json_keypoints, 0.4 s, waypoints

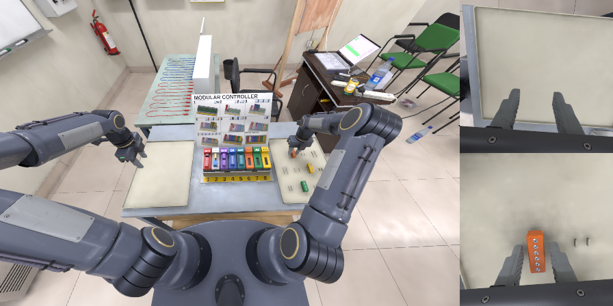R 534 -379 32, 0 0 -100, 1 -100 0, 34. L 412 358 180, 0 0 -100, 100 0 0, 42. Base. Head -2 54. Camera 46 -3 729, 58 -2 -81, -4 -100 0
{"right": {"points": [534.7, -379.2, 152.2, 534.2, -351.9, 32.3, 534.6, -405.6, 32.1]}, "left": {"points": [412.2, 357.7, 300.4, 443.5, 357.4, 180.5, 381.1, 357.6, 180.4]}, "base": [0.0, 0.0, 0.000], "head": [-0.039, 0.949]}

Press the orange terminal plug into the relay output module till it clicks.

{"right": {"points": [533.9, -379.3, 152.1, 533.7, -368.9, 32.1, 533.8, -388.9, 32.0]}, "left": {"points": [412.4, 358.1, 300.4, 443.2, 357.7, 180.3, 380.8, 357.9, 180.6]}, "base": [0.3, 0.3, 0.000], "head": [-0.030, 0.947]}
